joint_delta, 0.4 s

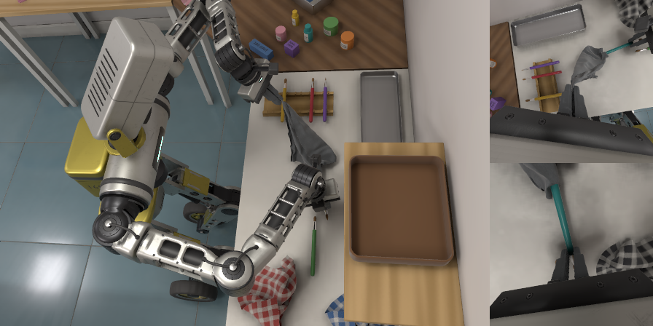R joints 85 18 -93 82 77 -77 -36, 522 -37 39, 19 6 -98, 96 18 20, 10. L joints 105 63 -83 136 83 -91 47, 389 209 210, 47 -1 -88, -38 -90 -20, 2. Torso joints 326. Base. Camera 549 -502 1222, -20 44 -88, 98 10 -17

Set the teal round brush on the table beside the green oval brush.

R498536503514495489545498 L490497493489501502482502
